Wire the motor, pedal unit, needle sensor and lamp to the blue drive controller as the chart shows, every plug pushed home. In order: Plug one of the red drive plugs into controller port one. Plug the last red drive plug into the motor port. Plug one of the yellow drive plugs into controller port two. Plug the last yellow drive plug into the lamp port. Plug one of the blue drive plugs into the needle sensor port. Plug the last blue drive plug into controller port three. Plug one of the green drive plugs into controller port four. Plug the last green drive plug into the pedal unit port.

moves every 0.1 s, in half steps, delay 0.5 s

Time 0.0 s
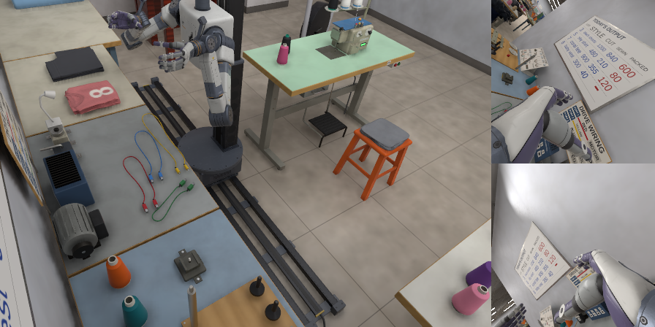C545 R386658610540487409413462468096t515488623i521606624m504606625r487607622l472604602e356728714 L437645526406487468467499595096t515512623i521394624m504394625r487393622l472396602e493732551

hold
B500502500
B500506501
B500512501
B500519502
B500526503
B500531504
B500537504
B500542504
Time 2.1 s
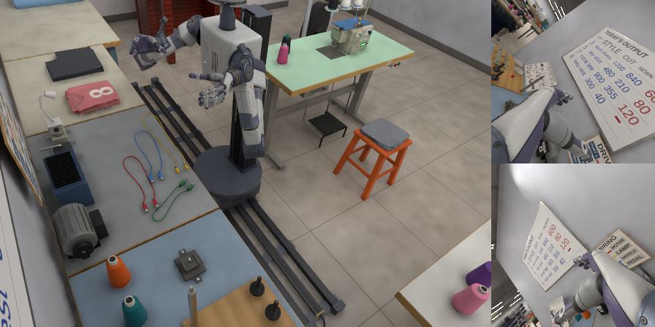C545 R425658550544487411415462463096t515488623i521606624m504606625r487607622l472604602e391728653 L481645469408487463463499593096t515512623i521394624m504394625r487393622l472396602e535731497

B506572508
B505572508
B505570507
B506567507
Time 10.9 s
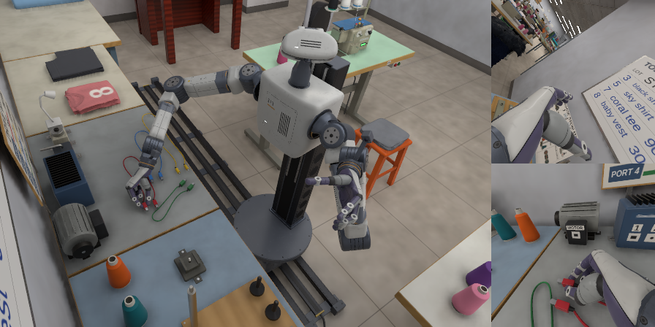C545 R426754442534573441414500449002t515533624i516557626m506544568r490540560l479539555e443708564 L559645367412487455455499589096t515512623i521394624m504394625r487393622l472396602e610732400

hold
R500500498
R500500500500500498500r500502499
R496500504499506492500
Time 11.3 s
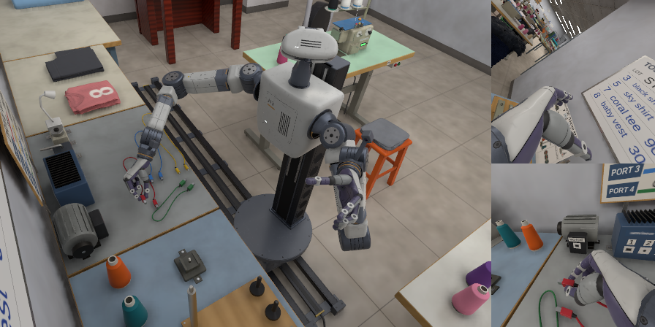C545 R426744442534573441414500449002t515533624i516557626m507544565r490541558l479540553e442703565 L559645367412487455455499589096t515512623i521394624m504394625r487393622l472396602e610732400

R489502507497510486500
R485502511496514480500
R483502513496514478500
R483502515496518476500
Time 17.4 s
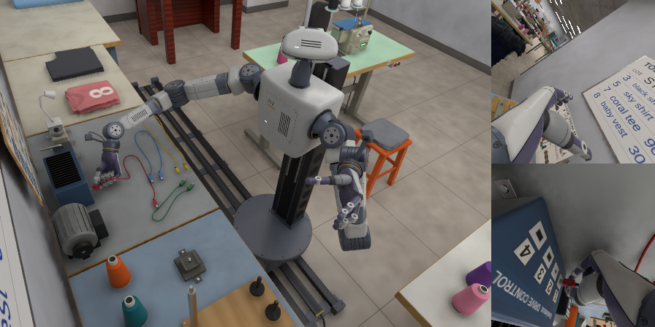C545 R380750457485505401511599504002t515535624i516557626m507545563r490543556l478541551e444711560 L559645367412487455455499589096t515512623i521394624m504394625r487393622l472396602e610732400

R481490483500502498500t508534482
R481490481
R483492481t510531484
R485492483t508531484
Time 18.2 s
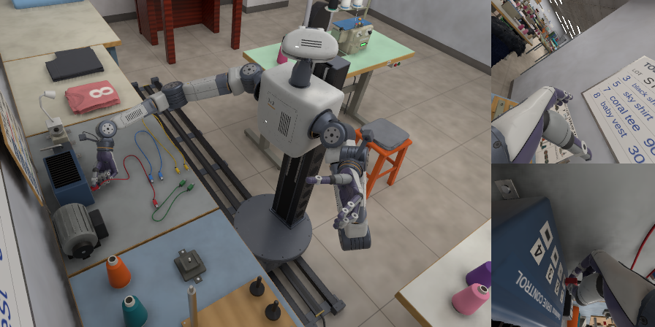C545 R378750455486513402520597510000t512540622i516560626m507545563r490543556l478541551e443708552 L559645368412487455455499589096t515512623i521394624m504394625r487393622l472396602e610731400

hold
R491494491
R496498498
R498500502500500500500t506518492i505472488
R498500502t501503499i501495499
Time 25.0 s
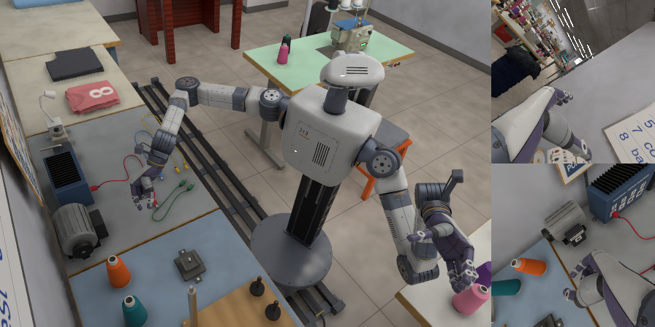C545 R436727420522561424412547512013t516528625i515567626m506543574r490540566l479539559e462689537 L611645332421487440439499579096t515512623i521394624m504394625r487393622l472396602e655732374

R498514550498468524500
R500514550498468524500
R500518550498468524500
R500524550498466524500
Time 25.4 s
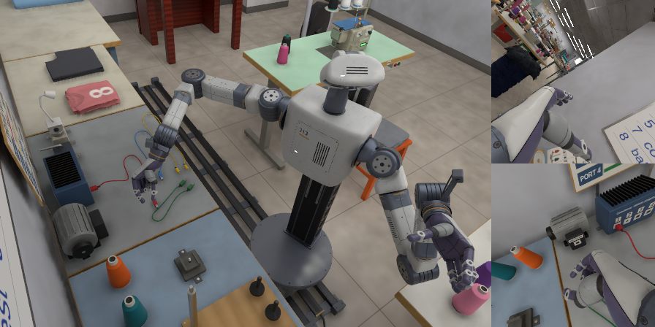C545 R436730430528565429405531491013t516528625i515567626m506543574r490540566l479539559e467686549 L611645332421487440439499579096t515512623i521394624m504394625r487393622l472396602e655732374

R500536548498468524500
R499556538499478518500
R500574522499486512500
R499568508
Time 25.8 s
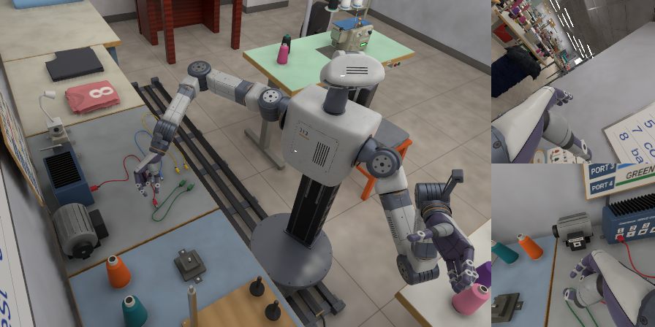C545 R436733439532568434405517472013t516528625i515567626m506543574r490540566l479539559e471684556 L611645332421487440439499579096t515512623i521394624m504394625r487393622l472396602e655732374

R500552502
R500528502
hold
hold
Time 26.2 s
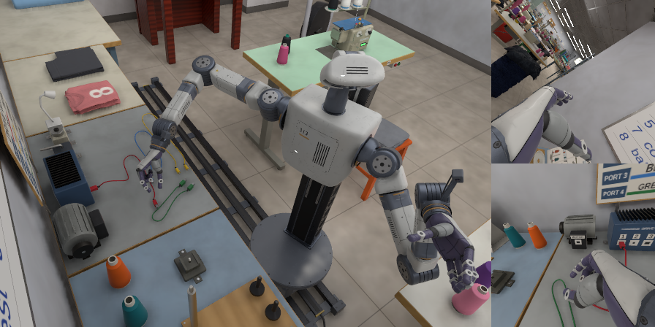C545 R436742449533573440412501453013t516528625i515567626m506543574r490540566l479539559e474682561 L611645332421487440439499579096t515512623i521394624m504394625r487393622l472396602e655732374

hold
hold
R495508492500498500500
R489520483
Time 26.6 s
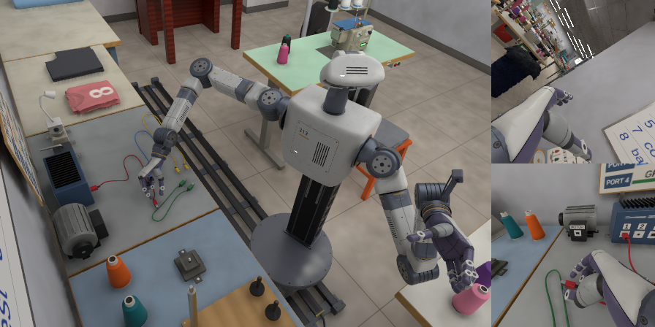C545 R436751450534573441413500451013t516528625i515567626m506543574r490540566l479539559e473684559 L611645332421487439439499579096t515512623i521394624m504394625r487393622l472396602e655732374

R489528483
R491530487
R494526496
R500522500
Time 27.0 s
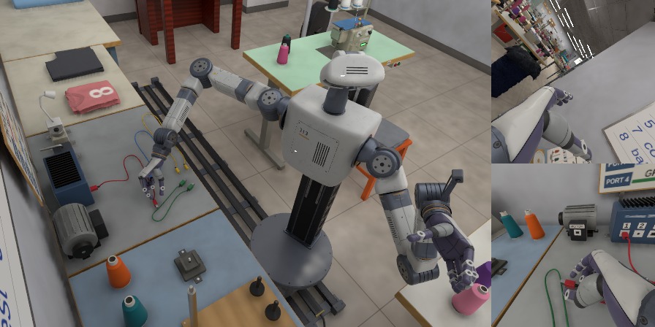C545 R436751450534573441413500451013t516528625i515567626m506543574r490540566l479539559e473684559 L611645332422487439439499579096t515512623i521394624m504394625r487393622l472396602e655732374

R500512502
R500504500
hold
Rt499506500i500494500
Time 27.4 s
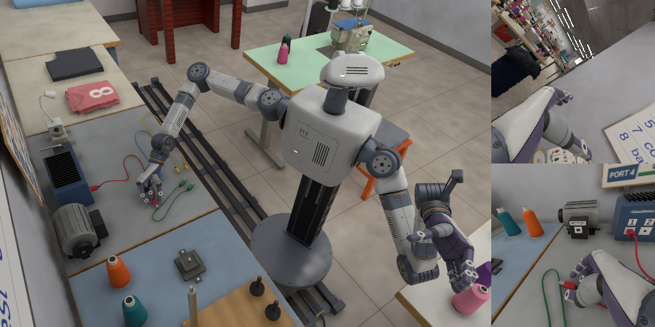C545 R434757447534573441413500450013t516528625i515567626m506543574r490540566l479539559e470687555 L611645332422487439439499579096t515512623i521394624m504394625r487393622l472396602e655732374

hold
Rt499506500i500494500
Rt500506500i501494500
Rt500506500i501494500
Rt499502500
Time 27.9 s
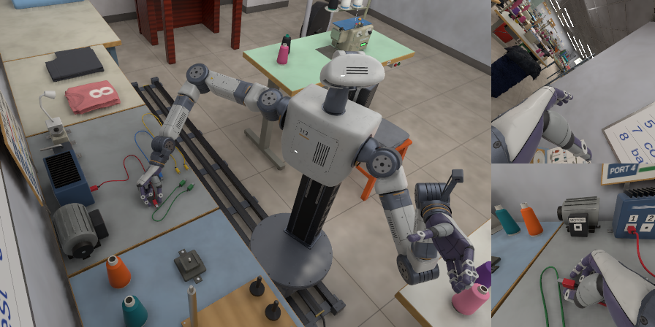C545 R434758447534573441413500450013t516528625i515567626m506543574r490540566l479539559e470687554 L611645332422487439439499579096t515512623i521394624m504394625r487393622l472396602e655732374

Rt500508497i501493497
Rt500514495i502487495m500500497r500500497l500500498
R500500500t500512496i501490496l501500497
R500488500t500509497i501492497r500500497
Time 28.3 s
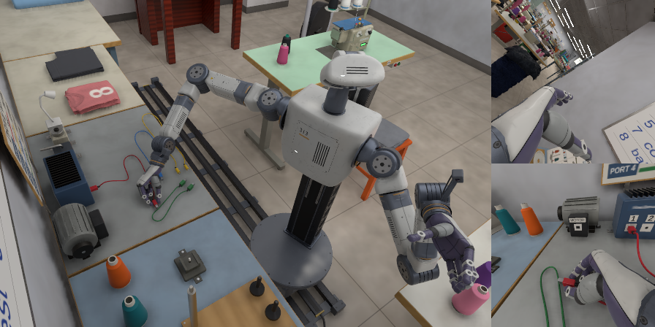C545 R434758447534573441413500450004t516533625i516560626m506543574r490540566l479539559e470687554 L611645332422487439439499579096t515512623i521394624m504394625r487393622l472396602e655732374

R500474500m501500497r500500497l501501498
R500456500r500500497l500500498
R500444500500498500500m500500497l500500498
R500440500m500500497r500500497l500500498
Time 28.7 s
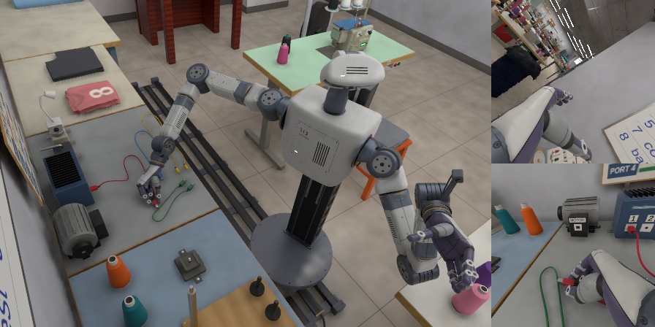C545 R434758447534573441413500450001t516535625i516558626m506543573r490540565l479539559e470687554 L611645332422487439439499579096t515512623i521394624m504394625r487393622l472396602e655732374

R500446500
R500468500m500500497r500501498l500501498
hold
hold
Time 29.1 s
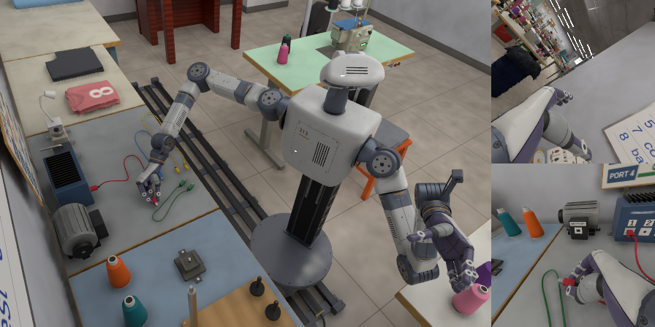C545 R434752447534573441413500450001t515535625i516558625m507544569r490540561l479540555e472685557 L611645332422487439439499579096t515512623i521394624m504394625r487393622l472396602e655732374

Ri501492498m500501498r499501499l500501499
R500500500
hold
R496500498499506492500t501508497r500502499
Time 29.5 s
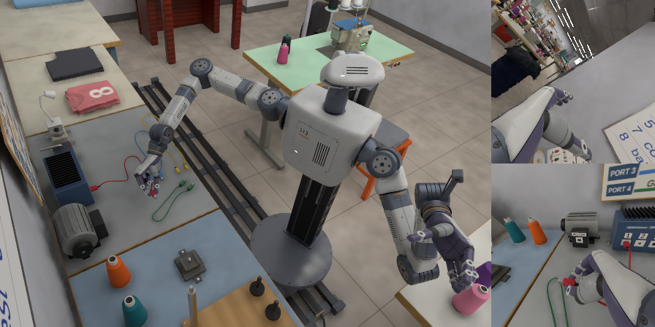C545 R434744447534573441414500449001t515535625i516558625m507544566r491540558l479540553e473683558 L611645332422487439439499579096t515512623i521394624m504394625r487393622l472396602e655732374

R492500495497512484500
R492502493498516480500
R492502493496516478500
R491500491496520474500
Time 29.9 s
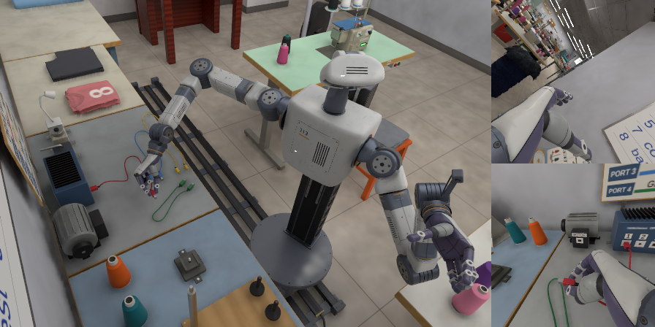C545 R434744447535573441414500449002t515535625i516558626m507545564r490541557l478541552e473683558 L611645332422487439439499579096t515512623i521394624m504394625r487393622l472396602e655732374

R487500491494522469500
R487500491494524467500
R487502491494524467500
R489502491496524468500
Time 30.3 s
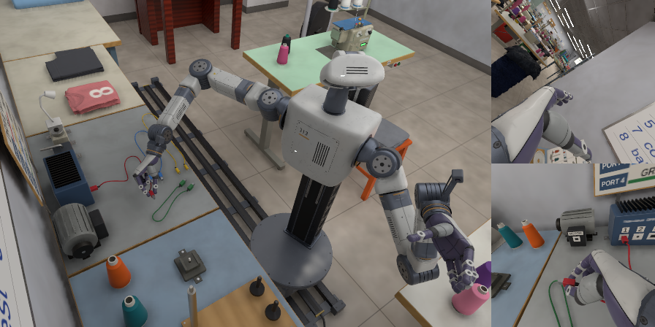C545 R433744446537568437410509456002t515535624i516558626m507545564r490543556l478541552e472684558 L611645332422487439439499579096t515512623i521394624m504394625r487393622l472396602e655732374

R489502489496524468500
R489502489494524467500
R489502491494524467500
R489502491494524467500
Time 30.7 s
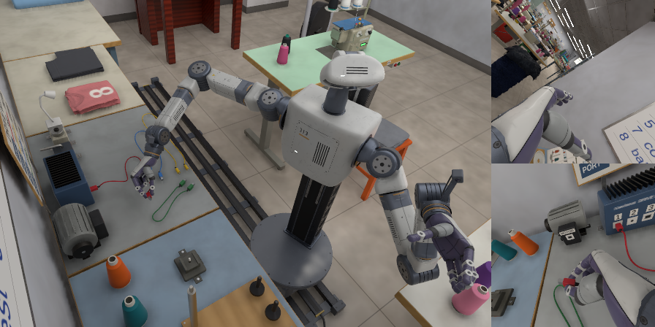C545 R431743444540557429409527470002t515535624i516558626m507545564r490543556l478541552e471685556 L611645332422487439439499579096t515512623i521394624m504394625r487393622l472396602e655732374

R489502489494524467500
R489502489494524467500
R491502491496524468500t502508498
R491500489494524467500
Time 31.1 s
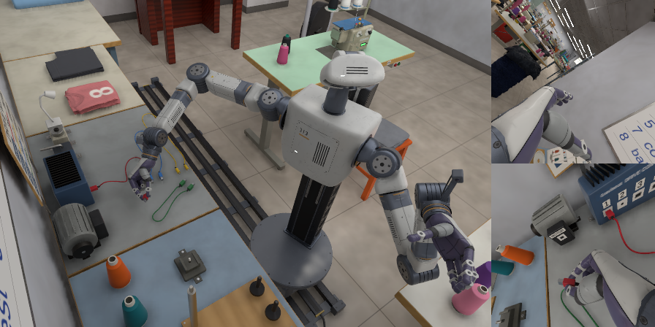C545 R428743441539544419414549485002t515535624i516558626m507545564r490543556l478541552e470687553 L611645332422487439439499579096t515512623i521394624m504394625r487393622l472396602e655732374

R491500489494524467500e493500489
R491502489495524465500e493500487
R491502489495524465500e493496489
R491502489494524467500e493504485
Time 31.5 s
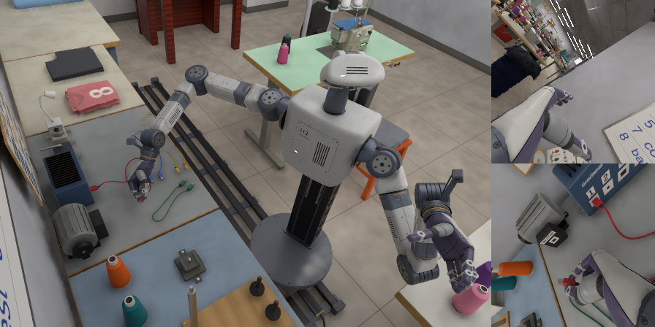C545 R426743439533532411426567497002t515535624i516558626m507545564r490543556l478541552e468688551 L611645332422487439439499579096t515512623i521394624m504394625r487393622l472396602e655732374

R489500489494524467500e495504490
R491502491496524468500
R493500489496524468500t500509498
R493500489494524467500
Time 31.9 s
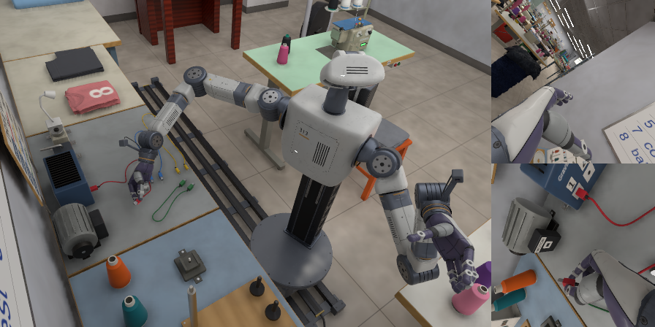C545 R424743437526523406442581504002t516535624i516558626m507545564r490543556l478541552e467688550 L611645332422487439439499579096t515512623i521394624m504394625r487393622l472396602e655732374

R491500487494524467500
R489502489494524467500
R489502487494524467500
R485506483494522467500
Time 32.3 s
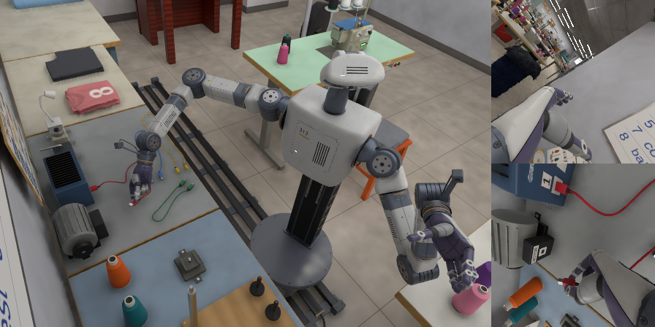C545 R421743434512514402465593509002t516535624i516558626m507545564r490543556l478541552e466689547 L611645332422487439439499579096t515512623i521394624m504394625r487393622l472396602e655732374

R480508478494522467500
R464520471496518476500i502490497
R454530466497512484500
R454532468
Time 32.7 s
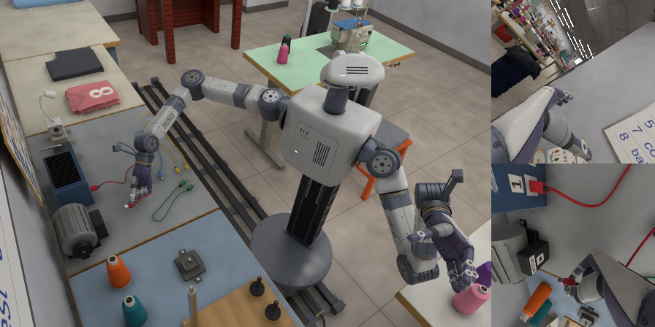C545 R419743432499509400487599509002t515535625i516559626m507545564r490543556l478541552e465689545 L611645332422487439439499579096t515512623i521394624m504394625r487393622l472396602e655732374

R464526477500502498500
R479516488
R492506495
hold
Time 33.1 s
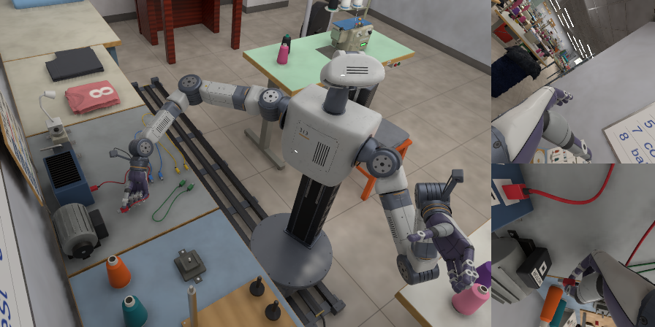C545 R412746426487507401508599506002t515535625i516558626m507545564r490543556l478541552e462693536 L611645332422487439439499579096t515512623i521394624m504394625r487393622l472396602e655732374

hold
hold
R492498499502504496500
R484498499505506492500
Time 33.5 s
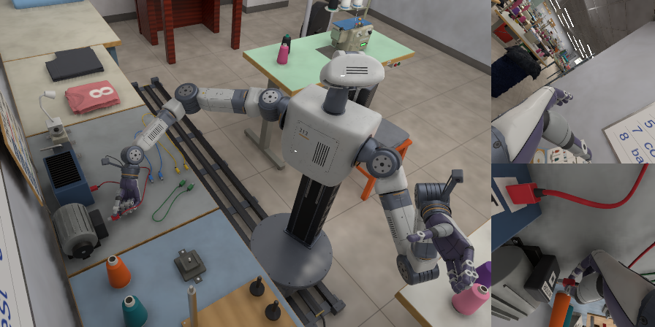C545 R407750423486507401509599506002t515535625i516558626m507545564r490543556l478541552e461697531 L611645332422487439439499579096t515512623i521394624m504394625r487393622l472396602e655732374

R484498495
R488500495
R492500495
R494500496
R494500496
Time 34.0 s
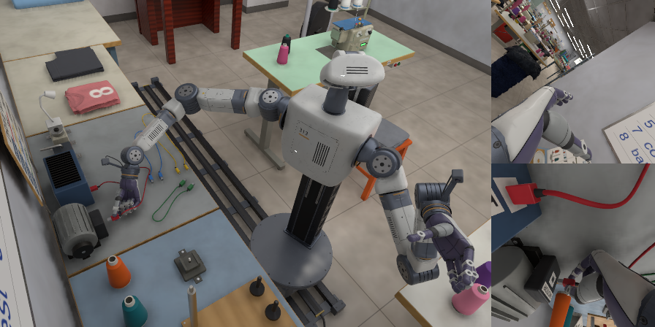C545 R406750423485509402511599507002t515535625i516558626m507545564r490543556l478541552e460696529 L611645332422487439439499579096t515512623i521394624m504394625r487393622l472396602e655732374

R492500495
R492498495502500498500t501510497
R492498495504500494500t502512497i501488496
R494498496t503514496i502486495m500500499
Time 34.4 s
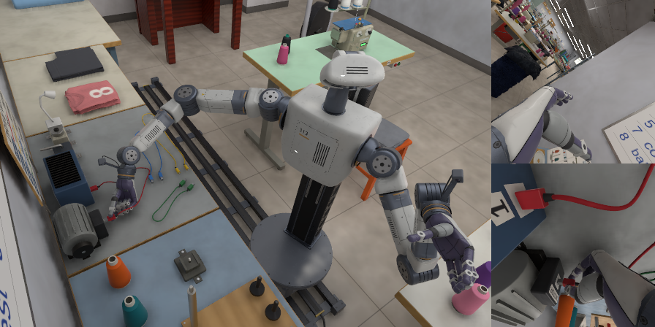C545 R404750423484510402513599508002t515535625i516558626m507545564r490543556l478541552e460697528 L611645332422487439439499579096t515512623i521394624m504394625r487393622l472396602e655732374

Rt504515495i503484494l500500499
R496498498t504517494i503482493
Rt505518493i503481492
hold
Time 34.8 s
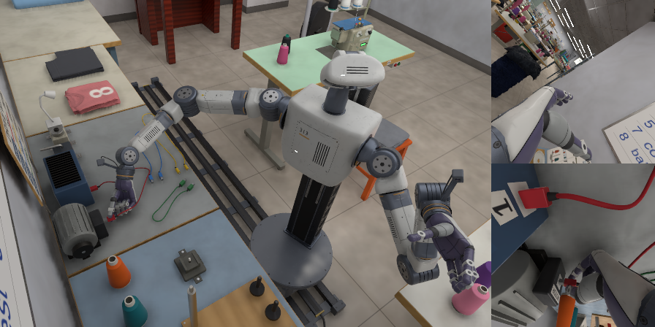C545 R403750422484510402513599508001t513535624i516558626m507545564r490543556l478541552e460697526 L611645332422487439439499579096t515512623i521394624m504394625r487393622l472396602e655732374

Rt505518494
R498498498
R502500500e500492504
R504500500
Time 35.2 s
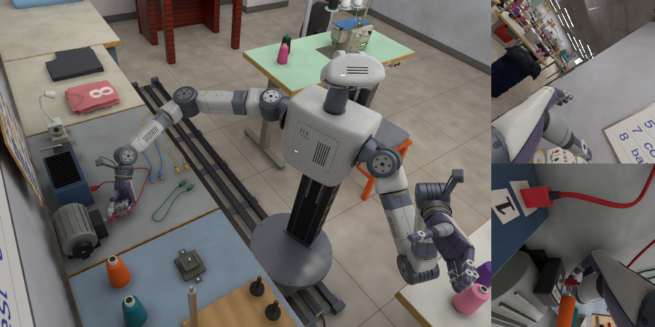C545 R403750422485512402515598510000t512537624i517558626m507545563r490543556l478541551e460697525 L611645332422487439439499579096t515512623i521394624m504394625r487393622l472396602e655732374

hold
Rt504514496i501485495
Rt503509498i500490497r500500499
hold
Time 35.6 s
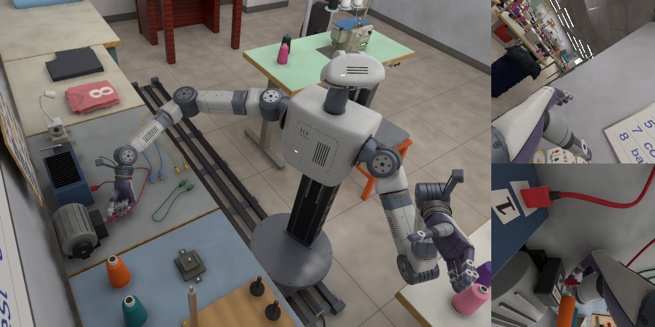C545 R403750422485512402515598510000t512537624i517558626m507545563r490543556l478541551e459696525 L611645332422487439439499579096t515512623i521394624m504394625r487393622l472396602e655732374

Rr499500500l501500501
Rr500500501
R504500502
R515502509498500504500
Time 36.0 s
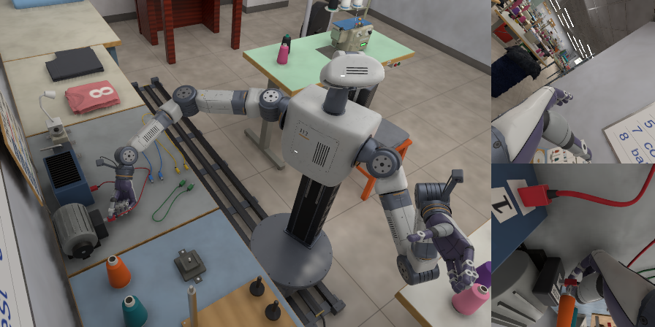C545 R403750422484512402515598510000t513536624i516558626m507545563r490543556l478541551e459696526 L611645332422487439439499579096t515512623i521394624m504394625r487393622l472396602e655732374

R521502514
R513500511498500504500
R506500502
hold
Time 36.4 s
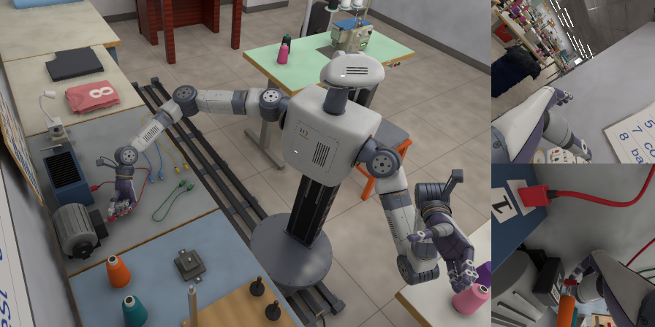C545 R403750422484512402515598510001t513536625i516559626m507545563r490543556l478541551e459696526 L611645332422487439439499579096t515512623i521394624m504394625r487393622l472396602e656732374

hold
hold
R488500499498496504500
R478500498496492506500
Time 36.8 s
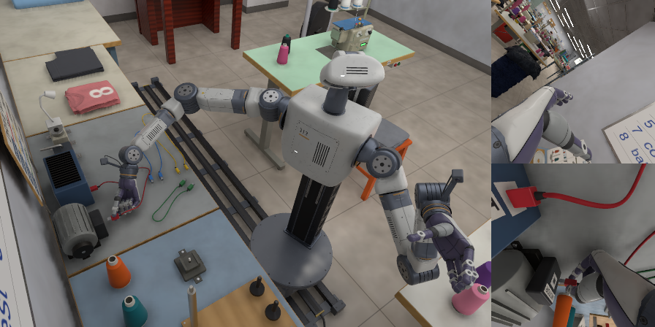C545 R406750423484511402513599509001t513536625i516559626m507545563r490543557l478541551e460695529 L611645332421487440439499579096t515512623i521394624m504394625r487393622l472396602e656732374

R478500496
R488500495498498502500
R492500495
R494500496
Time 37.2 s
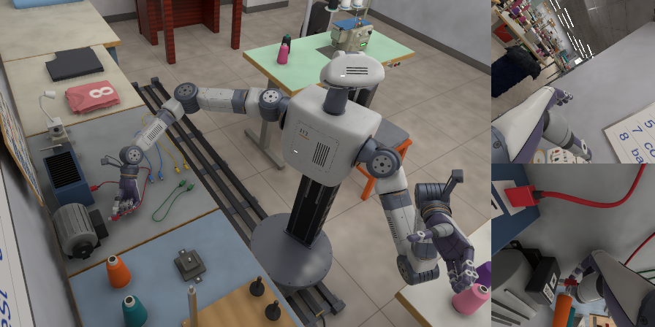C545 R406750423484510402513599508001t513536625i516559626m507545563r490543557l478541551e460695530 L611645332421487439439499579096t515512623i521394624m504394625r487393622l472396602e656732374

R492500495
R492498495t503511497i502489497m500500501
R492498495502500498500t504512496i502487496
R492496493502500496500t504514495i503485495r500500499
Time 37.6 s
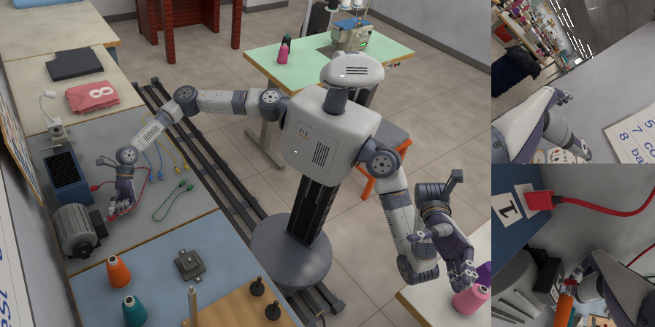C545 R403750423488508401510599507001t513536625i516559626m507545563r490543557l478541552e460697527 L611645332421487439439499579096t515512623i521394624m504394625r487393622l472396602e656732374

R494496496502500496500t504516495i503483494m500500499l500500499
Rt505517494i503481493
Rt505518494i503479492
R496500498
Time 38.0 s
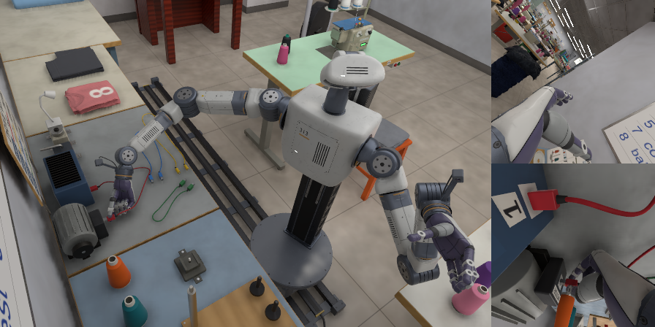C545 R402750422487508401509599507001t512536625i516559626m507545563r490543557l478541552e460698526 L611645332422487439439499579096t515512623i521394624m504394625r487393622l472396602e655732374

hold
hold
R500498498
R504498500
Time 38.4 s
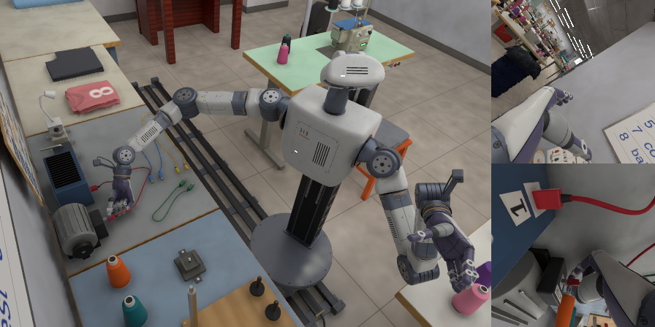C545 R401750422488510401512599508000t511537624i516559626m507545563r490543556l478541551e459698524 L611645332422487439439499579096t515512623i521394624m504394625r487393622l472396602e656732374

hold
Rt507516495i500483494
Rt507511497i500488496
Rt507509498i500490497
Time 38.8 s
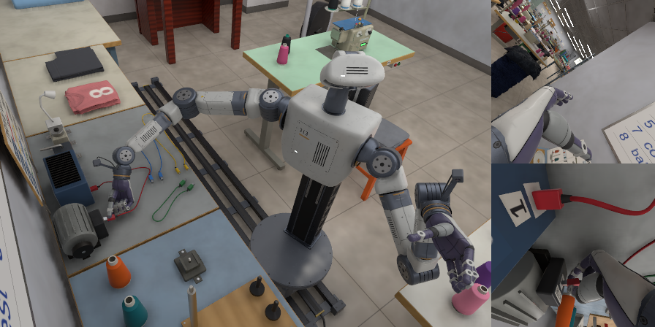C545 R401750422488510401512599508000t510537624i518558626m507545562r490543556l478541551e459698524 L611645332422487439439499579096t515512623i521394624m504394625r487393622l472396602e656732374

Rt505510497i502489496m500500501l500500501
hold
hold
hold
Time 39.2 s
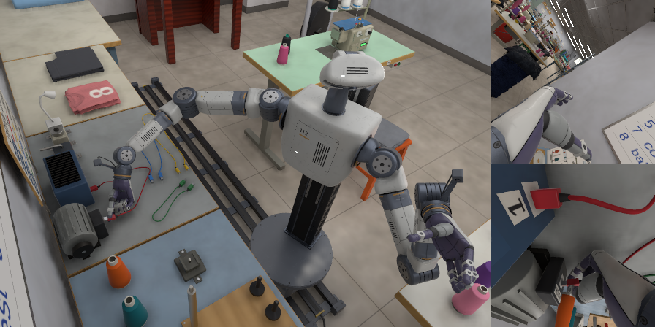C545 R402750422488509401512599508000t510537624i517558626m507545562r490543556l478541551e460698525 L611645332422487439439499579096t515512623i521394624m504394625r487393622l472396602e656732374

hold
hold
hold
hold
